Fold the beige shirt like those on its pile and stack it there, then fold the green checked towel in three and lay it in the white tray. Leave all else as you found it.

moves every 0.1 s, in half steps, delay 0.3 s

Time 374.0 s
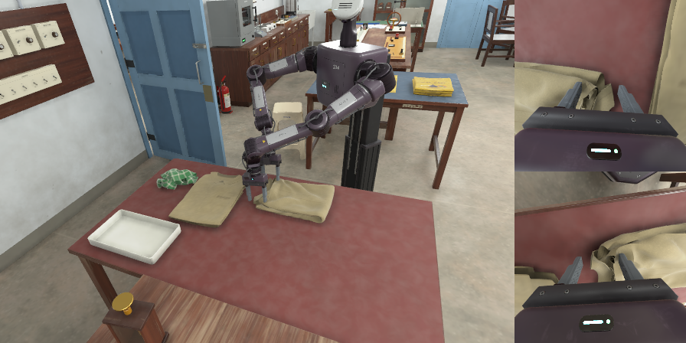C533 R502724574501595468592486462068e491615657 L485725533504596474408514537068e554634539

R504518500 L504514500
R503514501 L504512500
R503510501 L506510500
R503510501 L506510500
R502508499 L504506500
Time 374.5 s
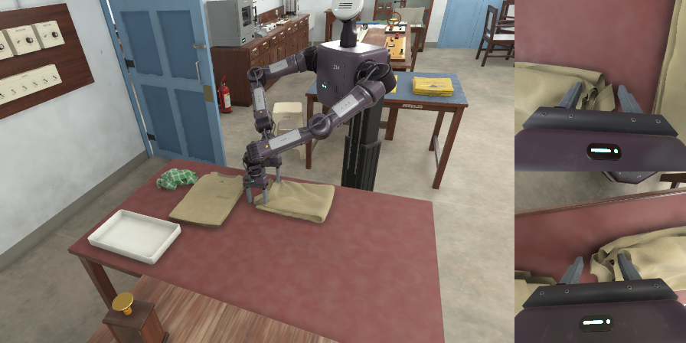C533 R502728574501595468592486463065e492617657 L485728533505596474408515537065e556636540

R502502499
hold
hold
R502500499500500500493 L504500500501500502493
hold
hold
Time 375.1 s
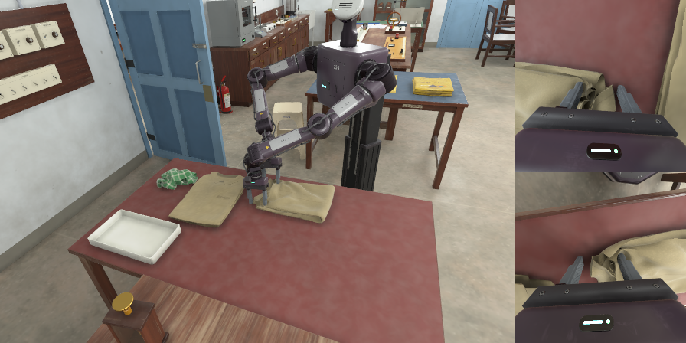C533 R502729574501595468592486462065e492618656 L485729533504596474408514537065e555636540

hold
hold
hold
R504500499500500500491 L506498500500500500490
R508500497 L510498498500500500490
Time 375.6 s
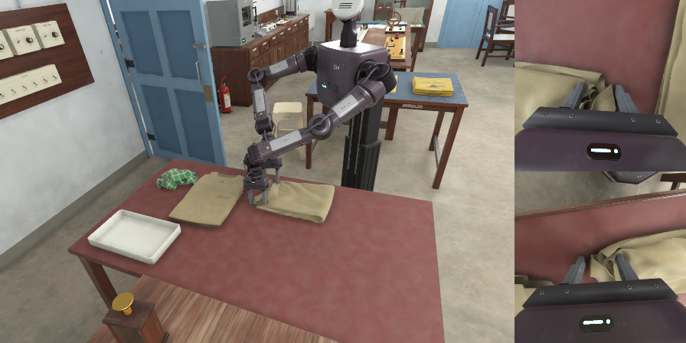C533 R502729574501595468592486462058e492618656 L485730533504596474408514537058e556637540

R509500497501500502492 L513498495500500500490
R511498496 L513498495500500500490
R511500496500500500490 L514498497500500500490
R511500496500500500490e500498489 L514498497
R510500498500500500490 L513498495500500500490e509508495
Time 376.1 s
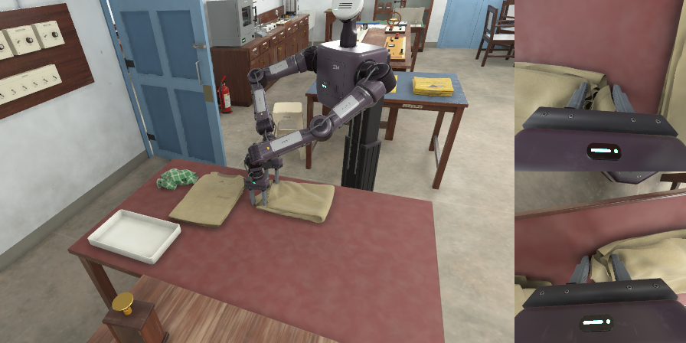C533 R503729574501595468592486462041e492618656 L487730532504596474408514538047e557638538

R509500497500500500490 L513500495500500500490
R509502497501500502490 L514500497500500500490
R511502496 L513500495500500500490
R512504498500500500493 L513502495500500500490
R514504497 L513502495
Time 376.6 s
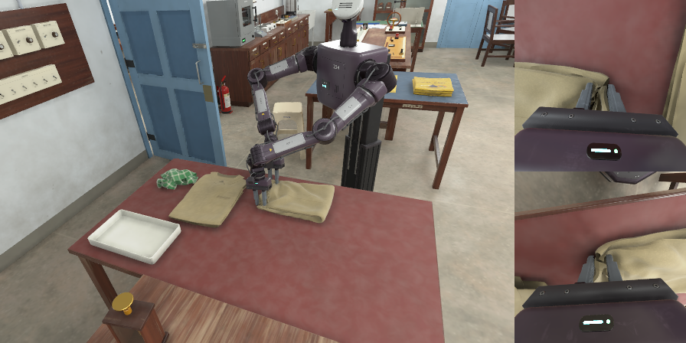C533 R506729572501595468592486462014e492618654 L489729531504596473408514537020e560640535

R514504497502498499494 L518504496502500499493
R516504496502498499494 L517504494502500499493
R516508498 L517510494499500498495
R515508499 L517510494499500498495
hold
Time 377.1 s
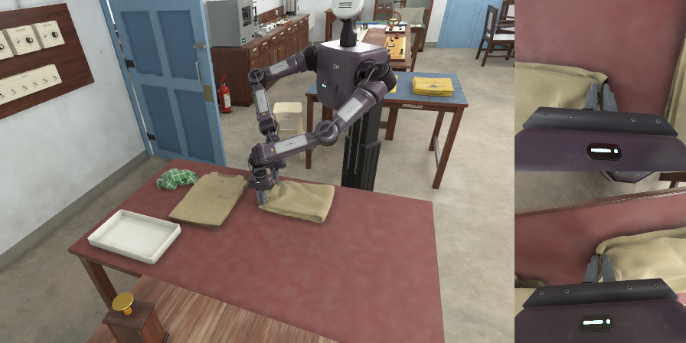C533 R507729571501595467592487463007e493618653 L490728531503597474408513538009e562642533

R511506502
hold
hold
hold
R511494500504500505500 L513500495503500503500
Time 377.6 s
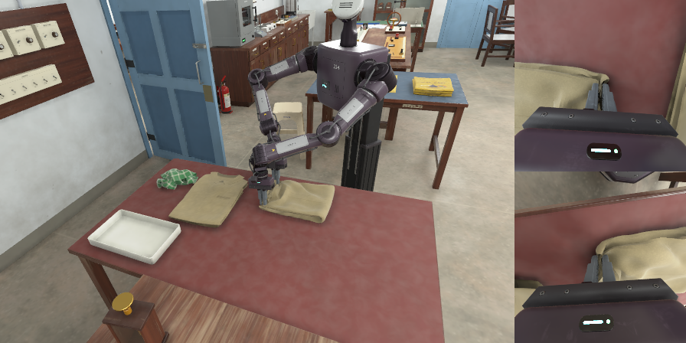C533 R508728571500595467592487462007e493619653 L491728530503596474408513538007e563642532

R516482498506500511500 L517486494506500511500
R516474496507500512500 L519478493505498513500
R515468494507500512490 L517470494505498513500
R514468497505500513500e500482470 L513468495505500513500
R510470498506500515500 L511466496506500515500
R509470497506500515500 L510468498507500514500
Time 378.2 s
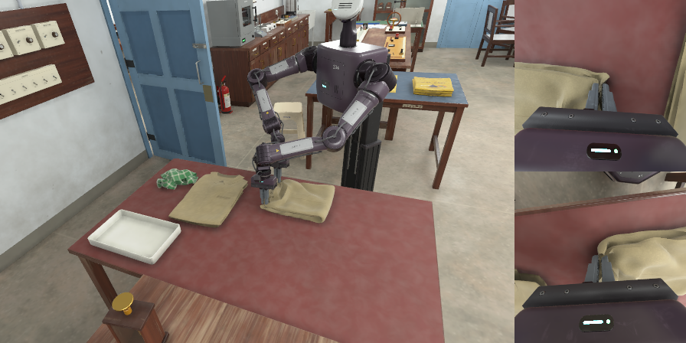C533 R511724570493595471592495462005e492616649 L494725529496597477407505537007e571646524

R509470497505500513500 L510470498507500512500
R506482500 L508480497
R504494500
hold
hold
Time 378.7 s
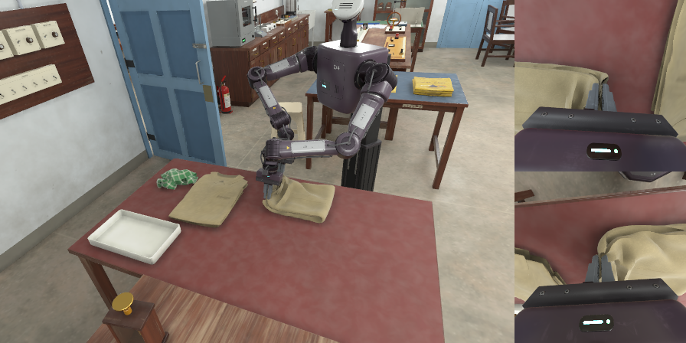C533 R513716569481595475592508462004e492613643 L497716528484597482408491537007e580649518

hold
hold
R503500503 L501498502
R503500503
hold
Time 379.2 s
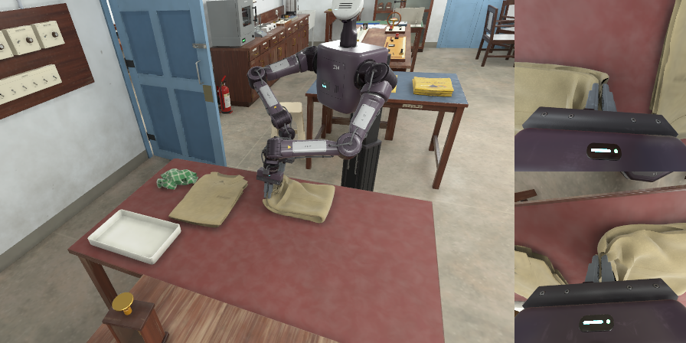C533 R513716569481595475592508462004e493613643 L496716528484597482408492537007e580649518

hold
R508484497505500507500 L507484495503500508500
R512468491507498512500 L512468491505500513500
R515462488506498515500 L517462487505500513500
R514464491506500515500 L517464489505500513500
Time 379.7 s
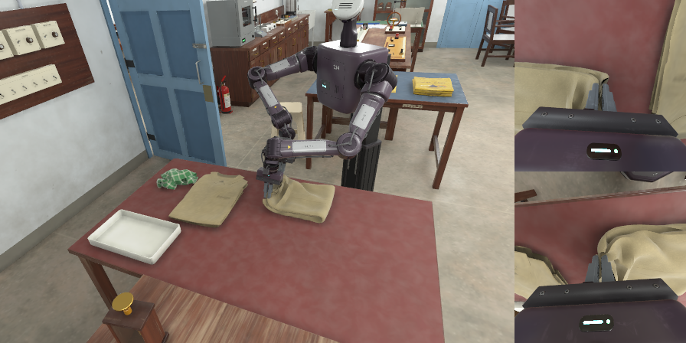C533 R514714569479595477592512463004e493613641 L497714527481597483408488537007e581649517

R512464491505500513500 L514464491505500513500
R512464491505500513500e513482455 L512464491507500512500
R512464491505500513500e518480451 L512464491507498512500
R512464491507500514500e519472446 L514462491505498513500
R512462491507500514500e525456440 L514462491505500513500
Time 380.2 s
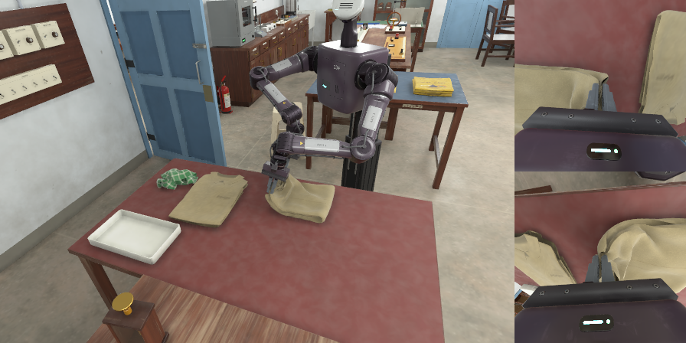C533 R517705566468593481590524464004e496609630 L500705525470595488410476536007e592649510

R514462491505500513500e528450443 L514462491505500513500
R514464493505500513500e531454446 L514462491506500515500
R511466496507500512500e533458451 L512466493505500513500
R506478498503500509500e523474470 L508478497503500508500
R503492501501500504500
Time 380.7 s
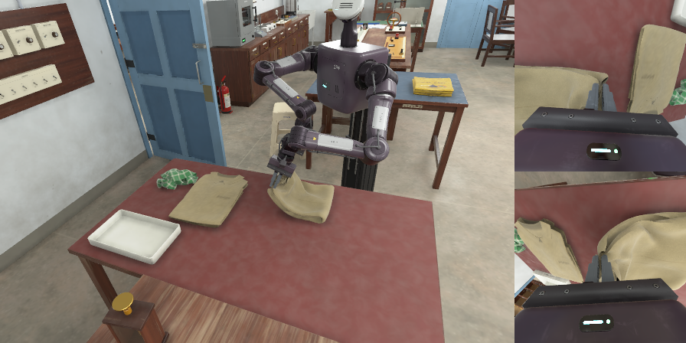C533 R520695563456589485586537466004e503598615 L504695521458590492414463534006e603648505

R500500504
hold
hold
hold
hold
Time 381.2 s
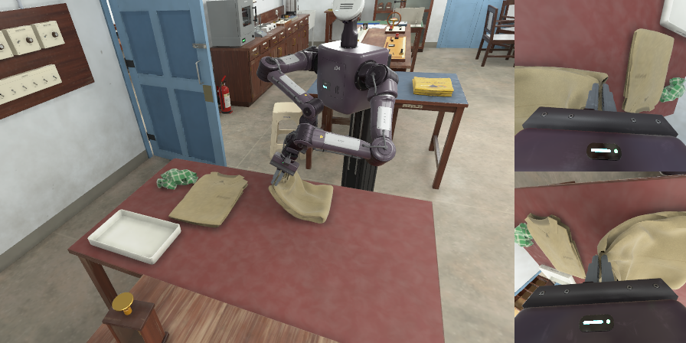C533 R521693562453587487585541467004e506594611 L504692521455589493415460533006e605648503

hold
R496480495501496504500e508472493 L499480492502496506500
R489462487502492510500e521448482 L500462483504492511500
R489456483503490514500e530444476 L502454478504490511500
R491456482505490513500e529448481 L504456477504490511500
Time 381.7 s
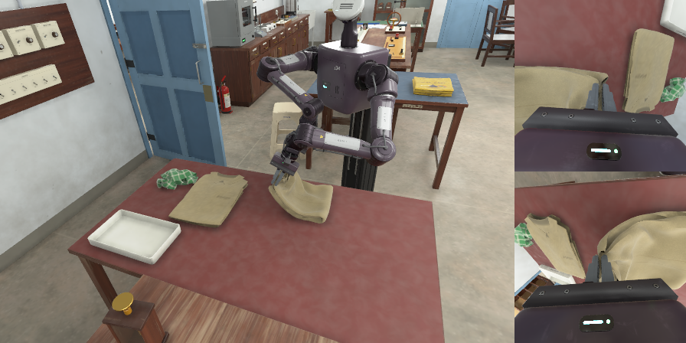C533 R520690561451586487585543469004e507592610 L504690519453588493415457531006e606647503

R489456483504492511500e531446484 L501456478503492514500
R488458485504492511500e533448486 L501456480502492512500
R486456486503492514500e526460490 L501456480504490511500
R486456484502490512500e515472499 L501454478503490514500
R483456487502488512500 L500456483502488512500
